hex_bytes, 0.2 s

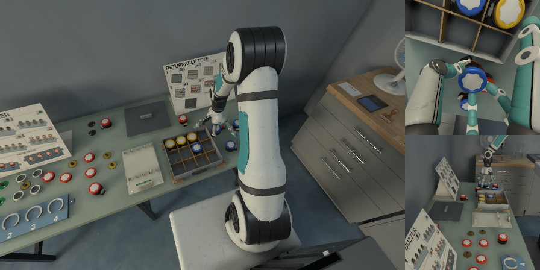R 75 780 603, 1 100 4, 26 -4 97, 51, tips 0 -33 147, 106 -34 135, 20 27 146, -20 27 147, -109 -35 133. Base. Camera 1687, 0 82 58, 100 0 0

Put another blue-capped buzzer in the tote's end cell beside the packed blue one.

88A6CE7F57E07EA46DC59800800800800800800800800800800800800800800800800800800
